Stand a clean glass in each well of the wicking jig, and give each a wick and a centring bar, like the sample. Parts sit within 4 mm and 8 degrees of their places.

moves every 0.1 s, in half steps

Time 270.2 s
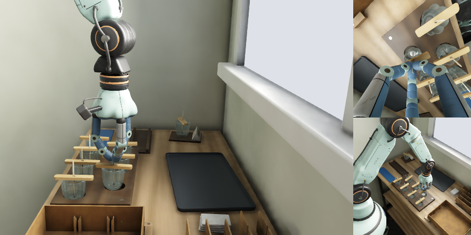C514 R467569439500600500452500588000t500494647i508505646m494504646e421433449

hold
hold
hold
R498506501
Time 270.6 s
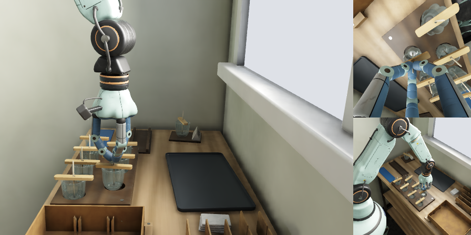C514 R467569439500600500452500588000t500494647i508505646m494504646e421433449

R496514502
R496518502
R498516501
R499514498
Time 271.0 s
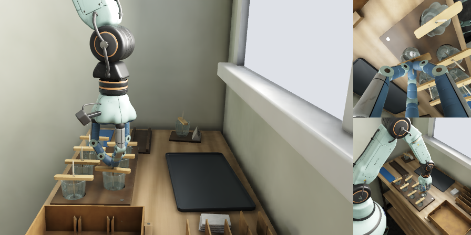C514 R466572440500600500452500588000t500494646i508505646m494503646e422435449

R503516496
R503514496i495498499m505499498
hold
hold
hold
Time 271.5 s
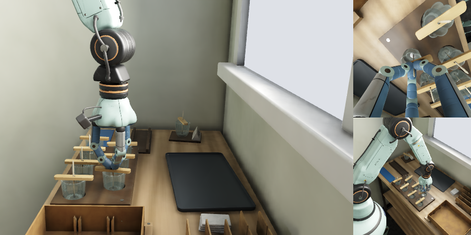C514 R467574439500600500452500588000t500496646i509505647m494503646e424436448

R500490500
R500478500
R500482500t500502499i493497496m506500498
hold
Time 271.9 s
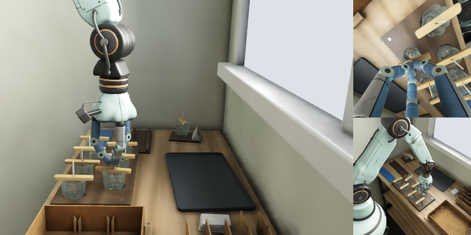C514 R466571439500600500452500588000t500495646i509505647m494503646e422434449

hold
Rm506500497
R500502500t501501499i495498497m504500498
R500508500
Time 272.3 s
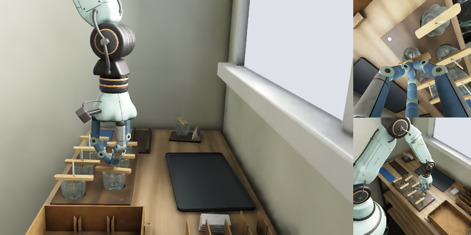C514 R467571439500600500452500588000t500495646i509505647m494504646e422434449

R501516502i494498497
R504518498
R505516496
hold
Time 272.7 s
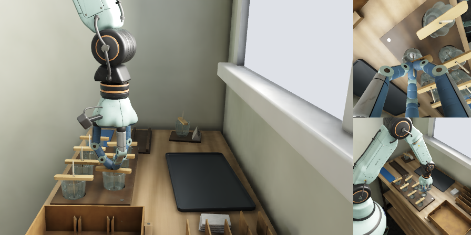C514 R467574439500600500452500588000t500495646i508505646m494504646e424436448

R502506499
Ri494498497m505499498
Ri493497497
R500502500
R500490500t501501500
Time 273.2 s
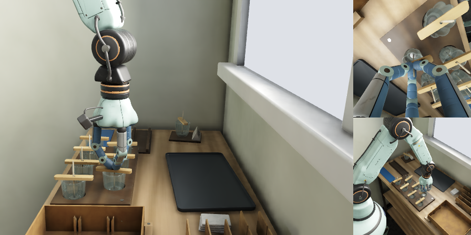C514 R467574439500600500452500588000t500495646i508505646m494504646e424436448

R500480500t501501500
R500484500i494498497m505500498
Rm504500498
hold
hold
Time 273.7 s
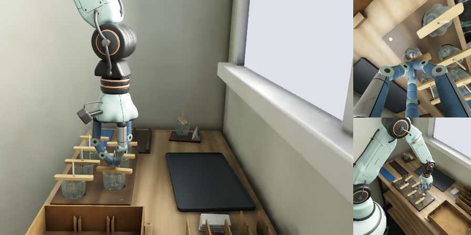C514 R467571439500600500452500588000t500495646i508505646m493504646e422434449

R500504500
R500510500
R500512500
R500510500
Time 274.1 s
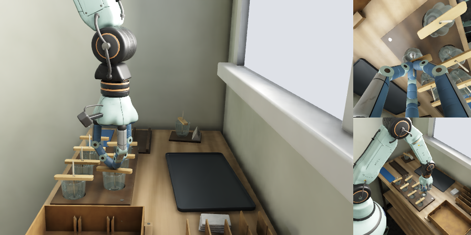C514 R467573439500600500452500588000t500495646i508505646m493504646e423435448

R500506500
hold
hold
R499502498t500501500i497499499m502500500
R499504498t500501500i499500500m501500500
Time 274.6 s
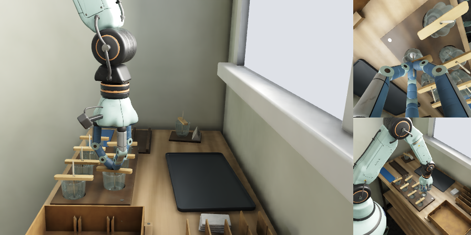C514 R467574439500600500452500588000t500495646i508505646m493504646e424436448

Rt500498500i502501500m498501500
Rt500495500i504502500m496502500
Rt500490500i507504500m493504500
Rt500491500i507504500m494504500
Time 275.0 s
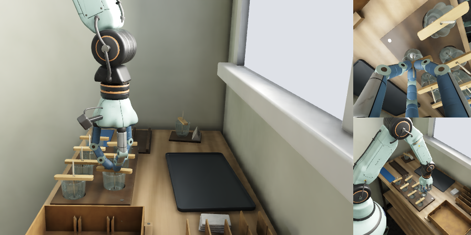C514 R467574438500600500452500588010t500488646i512507646m489506646e424436448

Ri507504500
R499498503i505503500
R497490504
R498482505i498498500m501500500
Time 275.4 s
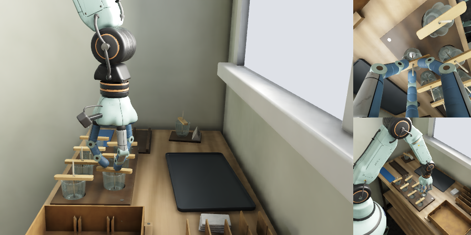C514 R467572439500600500452500588019t500484646i518511646m486508646e423435448

R497486504i496497500
hold
hold
hold
Rt500504500i497498500m503498500
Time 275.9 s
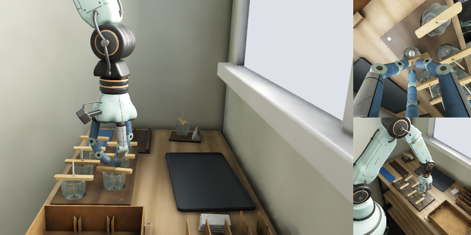C514 R467571439500600500452500588015t500484646i514508646m487508646e422434449

hold
Rt500504500i497498500m503498500
Rt500504500i496498500m504498500
Rt500504500m503498500
